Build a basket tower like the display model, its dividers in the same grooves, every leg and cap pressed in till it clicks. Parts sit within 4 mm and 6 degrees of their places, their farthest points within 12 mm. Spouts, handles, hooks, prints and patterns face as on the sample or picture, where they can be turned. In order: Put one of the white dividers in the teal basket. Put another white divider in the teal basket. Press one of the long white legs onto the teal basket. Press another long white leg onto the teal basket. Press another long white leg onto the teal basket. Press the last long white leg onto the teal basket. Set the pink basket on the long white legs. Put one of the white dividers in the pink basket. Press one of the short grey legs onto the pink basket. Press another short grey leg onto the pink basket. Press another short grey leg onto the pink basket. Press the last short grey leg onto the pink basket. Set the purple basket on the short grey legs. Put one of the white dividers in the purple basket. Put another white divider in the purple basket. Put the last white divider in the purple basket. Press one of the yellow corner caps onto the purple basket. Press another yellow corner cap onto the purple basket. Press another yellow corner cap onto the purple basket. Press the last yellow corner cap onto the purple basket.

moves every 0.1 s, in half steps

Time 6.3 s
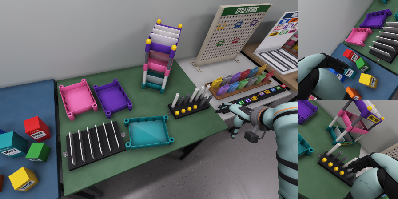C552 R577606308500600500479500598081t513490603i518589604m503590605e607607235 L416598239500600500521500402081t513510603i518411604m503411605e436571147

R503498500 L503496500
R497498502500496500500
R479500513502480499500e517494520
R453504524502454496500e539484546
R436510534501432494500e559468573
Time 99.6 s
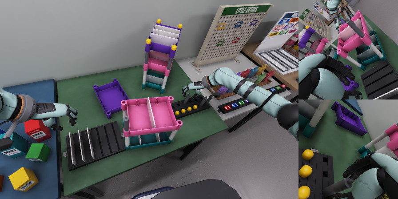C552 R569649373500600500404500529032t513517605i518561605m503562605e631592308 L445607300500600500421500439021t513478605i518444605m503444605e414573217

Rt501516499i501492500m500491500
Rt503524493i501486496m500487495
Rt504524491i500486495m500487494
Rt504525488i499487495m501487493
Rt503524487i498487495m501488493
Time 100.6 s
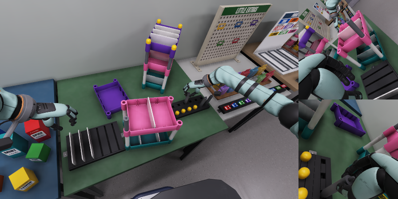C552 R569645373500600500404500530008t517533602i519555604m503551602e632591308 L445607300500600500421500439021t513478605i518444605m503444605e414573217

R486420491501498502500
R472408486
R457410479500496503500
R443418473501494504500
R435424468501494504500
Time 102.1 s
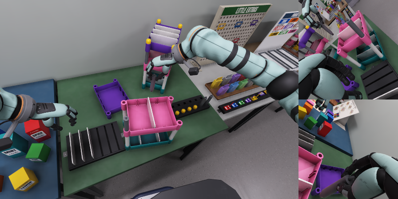C552 R512595347490600503402490517007t517533602i520555604m503550602e609569321 L444607300500600500421500439021t513478605i518444605m503444605e414573217

R412472458501496504500
R412478458501496504500
R414488461501496504500
R428506466502496503500
R446524473502498503500
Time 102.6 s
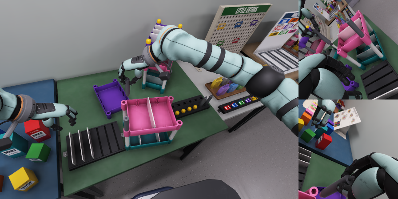C552 R489594337488599503402488513007t517533602i520555604m503550602e589566320 L444607300500600500421500439021t513478605i518444605m503444605e414573217

R471530484
R495530494
R503518498
hold
R503498498
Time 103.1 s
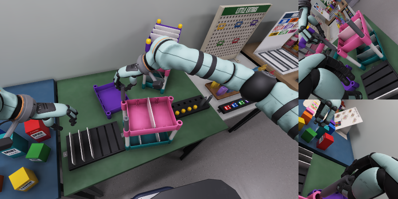C552 R486600336487599503402487513007t517533602i520555604m503550602e586570319 L445607300500600500421500439021t513478605i518444605m503444605e414573217

hold
hold
hold
R504496499
hold
R504496499500498500500
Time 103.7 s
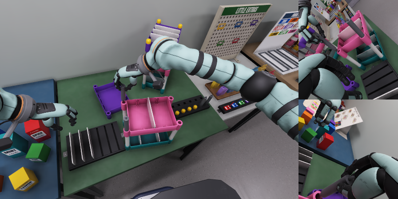C552 R486600336487599503402487513007t517533602i520555604m503550602e586570319 L445607300500600500421500439021t513478605i518444605m503444605e414573217

hold
hold
R502502496498500497500
R500506497494500495500
R502510499
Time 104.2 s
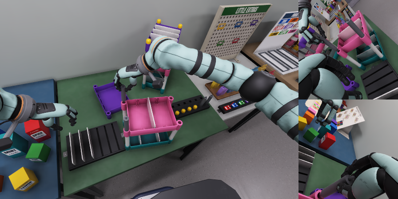C552 R486601335489599501401489512007t517533602i520555604m503550602e585570319 L445607300500600500421500439021t513478605i518444605m503444605e414573217

R502512499
R503512498
R503514498
R503514498
R503510498
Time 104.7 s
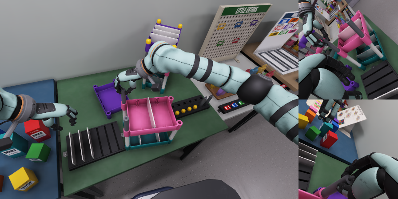C552 R486605336489599500401490513007t517533602i520556604m503550601e585573318 L445607300500600500421500439021t513478605i518444605m503444605e414573217

R502512499
R502516499
R502518499
R503518500
hold
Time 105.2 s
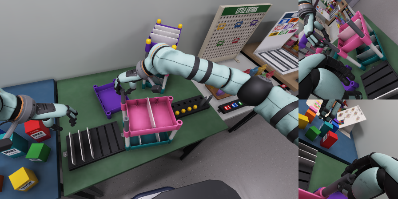C552 R486606335489599500401489513005t518535601i520557604m503549600e585573318 L445607300500600500421500439021t513478605i518444605m503444605e414573217

hold
hold
hold
R503504500t499516492i498487496m501493496
R503496500t499505498i499495499m500497499
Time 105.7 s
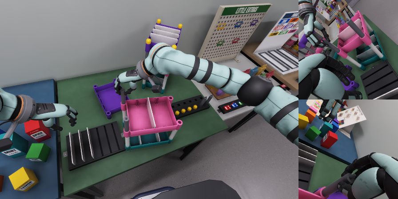C552 R486606335489599500401489513005t518535601i520557604m504549601e585573318 L445607300500600500421500439021t513478605i518444605m503444605e414573217

R502494499t500499500i500501500m500501500
R502494499t500499500
Rt500499500i500502500m500502500
R503490498t499499500i500502500m500502500
R503470498t498494501i500505501m500506501
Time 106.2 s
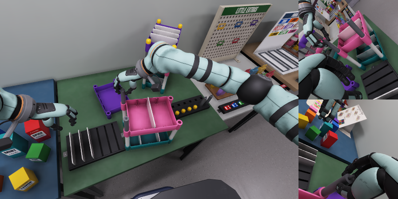C552 R486605336490599500401490513011t518532601i521559604m503551601e585572318 L444607300500600500421500439021t513478605i518444605m503444605e414573217

R506448498t496487502i499505500m500509502
R521446502499502498500i498504500m500509503
R541454509t497491502i498500500m500505503
R569474519502502499500i498498501
R592494527500504497500t498497501i499497501
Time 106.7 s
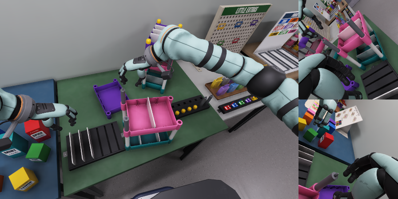C552 R494594338491600501401491514031t514519604i518564605m503561605e592566321 L444607300500600500421500439021t513478605i518444605m503444605e414573217

R603510529
R602518527499504498500
R599524527499504498500
R597526528499504496500
R597530528499504496500
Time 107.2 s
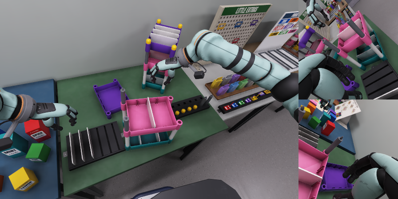C552 R521599347493600501402493518031t513517604i518561606m503561605e616571320 L445607300500600500421500439021t513478605i518444605m503444605e414573217

R597532528499504496500
R597534528499504496500
R596534526500504497500
R596536526499506498500
R593538526498506497500
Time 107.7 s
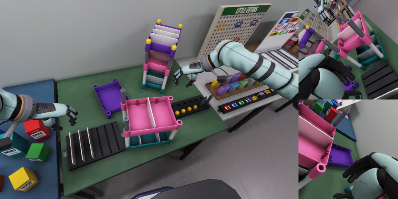C552 R548609355495600501403495522031t513517604i518561606m503561605e634575313 L445607300500600500421500439021t513478605i518444605m503444605e414573217

R593540526499504496500
R591542525500504497500
R591544525500504497500
R591546525500504497500
R588550525500504497500
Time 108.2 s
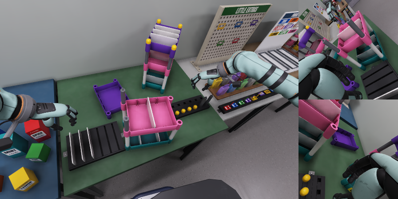C552 R573622363497600500403497526031t513517604i518561606m503561605e646579305 L445607300500600500421500439021t513478605i518444605m503444605e414573217

R585554525499504496500
R578558522499504496500
R570564518500504497500
R548568512
R524568505502502499500
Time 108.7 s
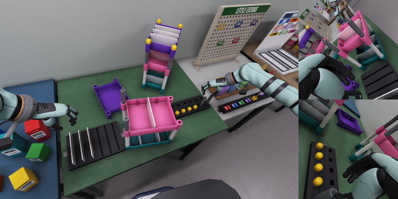C552 R591638369499600500404499529031t513517604i518561606m503561605e648586301 L445607300500600500421500439021t513478605i518444605m503444605e414573217

R508556501
R502538499
R500518497
hold
hold
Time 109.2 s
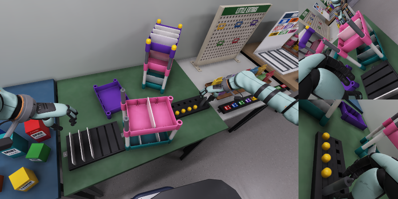C552 R593649370500600500405499530031t513517604i518561606m503561605e646591300 L445607300500600500421500439021t513478605i518444605m503444605e414573217

hold
hold
R499498498
R496498498
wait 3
Rt501512500i500493500m500493501
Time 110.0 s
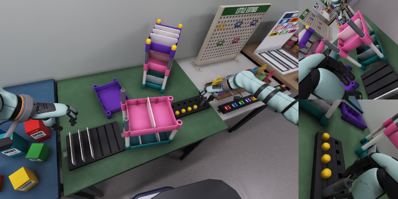C552 R593649370500600500405500530031t513517604i518561606m503561605e645591300 L445607300500600500421500439021t513478605i518444605m503444605e414573217

Rt502518498i500486497m500487495
Rt503523494i500486497m500487495
Rt504523492i500486496m501487494
Rt504525488i500487495m501488493
Rt503525487
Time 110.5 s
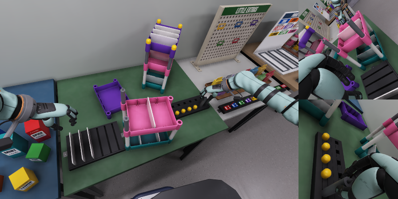C552 R593649370500600500405500530008t517530603i520553605m504550602e645591300 L445607300500600500421500439021t513478605i518444605m503444605e414573217

Rt501525486m500488493
Rt500524487i498486495m500489494
Rt499522488i497484494m500492495
R502496499i497485495m501496497
hold
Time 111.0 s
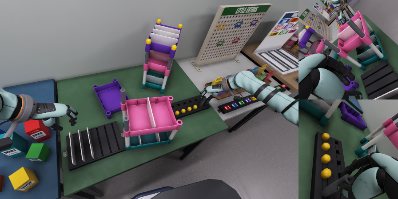C552 R593649370499600500405499530004t516534602i521556605m503545599e645591300 L445607300500600500421500439021t513478605i518444605m503444605e414573217

hold
R500474497
R496448491500498500500
R479434475500496500500i497487496
R462428458500492503500e525464497
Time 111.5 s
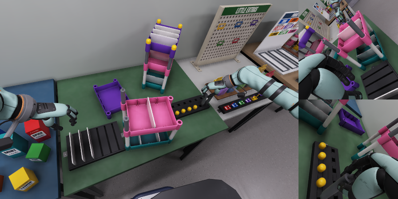C552 R589638366499600501404499528004t516535601i521557606m504545599e649587300 L445607300500600500421500439021t513478605i518444605m503444605e414573217

R451428447501490504500
R443430440501488504500
R441432437501488504500
R441436437499488506500
R440436435499486506500
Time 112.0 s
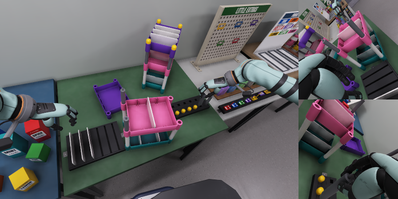C552 R574620350496600502402496517004t516535601i521557606m504545599e654578299 L445607300500600500421500439021t513478605i518444605m503444605e414573217

R439438433499486506500
R437438434500486507500
R437440434500486507500
R438442432499486506500
R438444432499486506500
